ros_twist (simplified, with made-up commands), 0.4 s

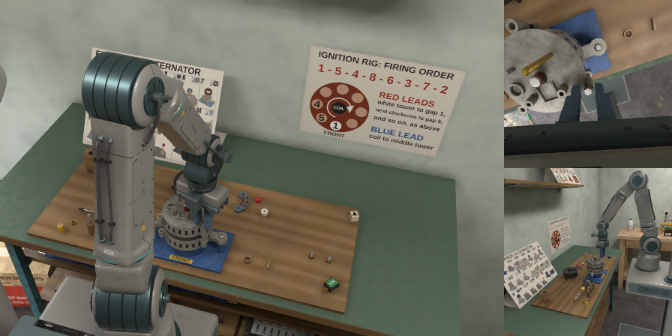R 375 -24 162, 0 0 -100, -26 -97 0, 19. Base. Camera -416 -314 1087, 73 17 -67, 26 -96 4

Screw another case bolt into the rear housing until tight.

twist: {linear: {x: 0.001, y: 0.011, z: 0.063}, angular: {x: 0.00, y: 0.00, z: 0.06}}
gripper: {position: 0.019}
cmd_vel: {linear: {x: 0.000, y: 0.000}, angular: {z: 0.000}}
